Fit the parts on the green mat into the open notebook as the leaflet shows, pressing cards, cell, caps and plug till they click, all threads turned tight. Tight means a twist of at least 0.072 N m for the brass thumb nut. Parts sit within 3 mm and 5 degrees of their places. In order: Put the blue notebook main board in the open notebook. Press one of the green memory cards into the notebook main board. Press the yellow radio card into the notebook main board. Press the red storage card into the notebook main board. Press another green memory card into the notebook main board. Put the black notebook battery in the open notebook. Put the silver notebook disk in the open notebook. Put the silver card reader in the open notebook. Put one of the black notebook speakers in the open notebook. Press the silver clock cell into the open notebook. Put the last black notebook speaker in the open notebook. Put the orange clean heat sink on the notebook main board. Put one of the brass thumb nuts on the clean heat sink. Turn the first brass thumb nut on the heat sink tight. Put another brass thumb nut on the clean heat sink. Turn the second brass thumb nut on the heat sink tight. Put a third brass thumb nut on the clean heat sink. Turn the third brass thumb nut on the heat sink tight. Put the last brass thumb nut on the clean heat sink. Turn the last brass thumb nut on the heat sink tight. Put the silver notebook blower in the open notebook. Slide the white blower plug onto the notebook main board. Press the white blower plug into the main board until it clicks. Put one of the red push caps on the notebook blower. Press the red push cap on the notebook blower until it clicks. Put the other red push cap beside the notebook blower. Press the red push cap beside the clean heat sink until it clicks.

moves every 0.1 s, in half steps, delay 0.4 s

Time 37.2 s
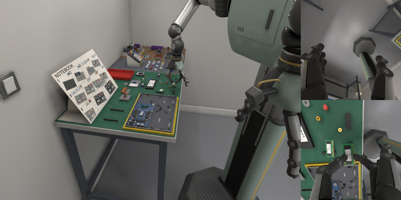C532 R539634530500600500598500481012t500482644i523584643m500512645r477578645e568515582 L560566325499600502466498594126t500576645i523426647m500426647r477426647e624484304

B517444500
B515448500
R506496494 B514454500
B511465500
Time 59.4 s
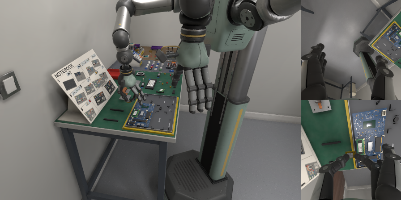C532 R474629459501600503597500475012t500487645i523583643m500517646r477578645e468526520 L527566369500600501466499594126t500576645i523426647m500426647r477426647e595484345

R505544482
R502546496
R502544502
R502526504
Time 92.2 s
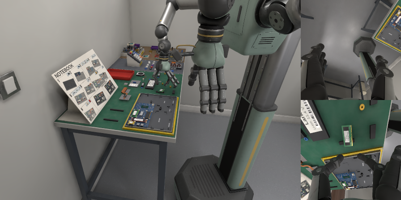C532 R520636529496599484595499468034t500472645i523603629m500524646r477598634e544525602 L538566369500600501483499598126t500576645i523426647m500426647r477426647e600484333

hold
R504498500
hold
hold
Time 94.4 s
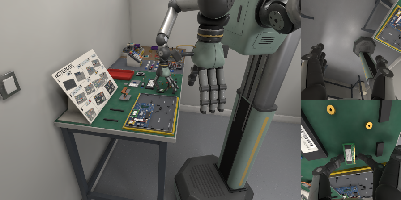C532 R521649532497599484595497468034t500473645i523602630m500525646r477598634e542530599 L538566368500600501483499598126t500576645i523426647m500426647r477426647e600484333

hold
Rt500504500m500495500
Rt500504500m500495500
Rt500504500m500495500
Rt500502500m500500501
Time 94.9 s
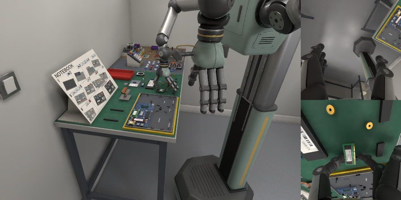C532 R521649533497599484595497468029t500475645i523602630m500522646r477598634e542530599 L538566368500600501483499598126t500576645i523426647m500426647r477426647e600484333

Rt500502499m500496498r500504496
Rt500503499i500496503m500493498r500501499
Rt500505499i500494505m500492497r500499501
Ri500494505r500498501
Ri500494505r500499501
Ri500494504m500495499r500499501
Ri500496503r500496503
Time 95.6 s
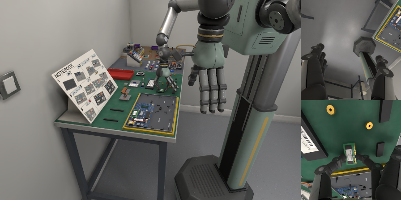C532 R521649533497599484595497468022t500478645i523600631m500518646r477597634e542530600 L538566368500600501483499598126t500576645i523426647m500426647r477426647e600484333

Rm500496499r500498501
Ri500497502
Ri500498501r500499500
Rr500496502
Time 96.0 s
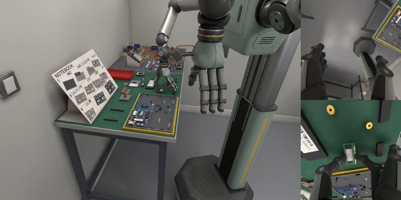C532 R521649533497599484595497468017t500480644i523593637m500515645r477595636e542530600 L538566368500600501483499598126t500576645i523426647m500426647r477426647e600484333

Ri500499501r500495503
Ri500497501r500495503
Rt500504499i500498501m500494499
Rt500506498i500498501m500490497r500495503
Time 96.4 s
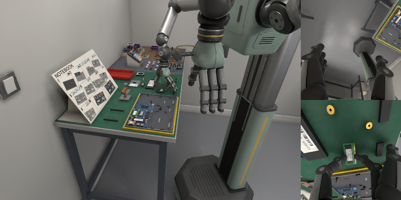C532 R521649533497599484595497468017t500481644i523590639m500515645r477591638e542530600 L538566368500600501483499598126t500576645i523426647m500426647r477426647e600484333

R500498500i500494503r500494503
R500490500t500505498r500493503
R502478500i500494503r500495503
R502458500i500495503r500496502
R501444492500498500500i500496502
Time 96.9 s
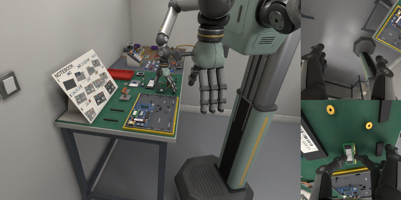C532 R521649533497599484595497468013t500483644i523588640m500513645r477585641e542529600 L538566368500600501483499598126t500576645i523426647m500426647r477426647e600484333

R492452461502498500500e466482477
R481468428504496500500
R471484408506494499500
R470496400506494499500
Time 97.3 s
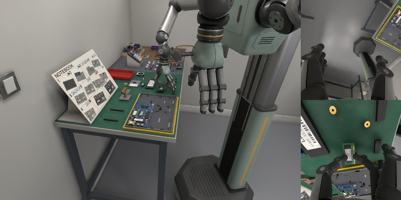C532 R521642532497599484595497468012t500482644i523581644m500513645r477579644e544526602 L537566368500600501483499598126t500576645i523426647m500426647r477426647e600484333

R472498398506494499500
R474498402506496499500
R476498400506496499500e432508386
R476498402506494499500e442500385
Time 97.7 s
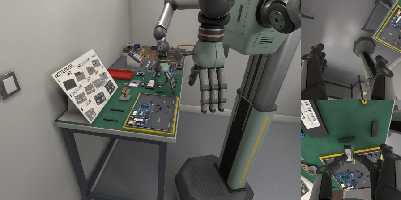C532 R516637516498599487596498472012t500482644i523578645m500513645r477578645e526527586 L538566368500600501483499598126t500576645i523426647m500426647r477426647e600484333

R472498400506494499500
R472498404506496499500
R472498404506496499500
R474498404506494499500
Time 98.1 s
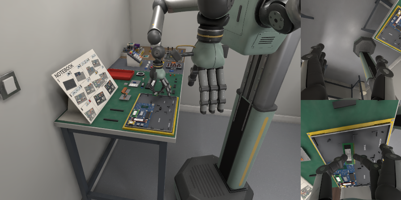C532 R510637494499600492597499476012t500482644i523578645m500513645r477578645e511528561 L538566368500600501483499598126t500576645i523426647m500426647r477426647e600484333

R477502410504494502500
R480508424504496502500
R488522455
R494530480500498500500
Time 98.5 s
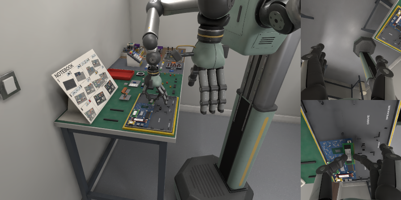C532 R503637472501600497598499479012t500482644i523578645m500513645r477578645e506530537 L538566368500600501483499598126t500576645i523426647m500426647r477426647e600484333

R498522498
hold
hold
R502498502
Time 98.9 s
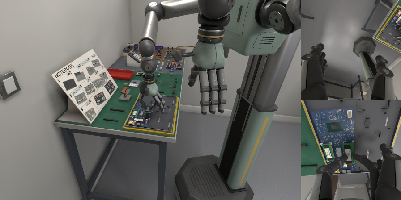C532 R499640458500600500598499482012t500482644i523578645m500513645r477578645e506533523 L538566368500600501483499598126t500576645i523426647m500426647r477426647e600484333

hold
hold
R502498504
hold
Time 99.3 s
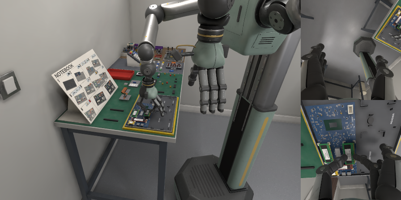C532 R499642458500600499598499482012t500482644i523578645m500513645r477578645e506534523 L538566368500600501483499598126t500576645i523426647m500426647r477426647e600484333

R502498504
hold
hold
hold
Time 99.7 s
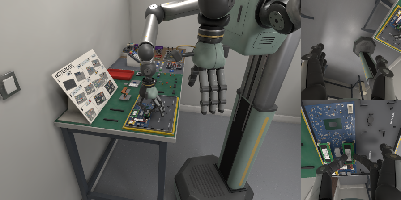C532 R499642458500600499598499482012t500482644i523578645m500513645r477578645e506534523 L538566368500600501483499598126t500576645i523426647m500426647r477426647e600484333

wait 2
R502504502502502500500
R504510500
R504510500502500500500
R502508502
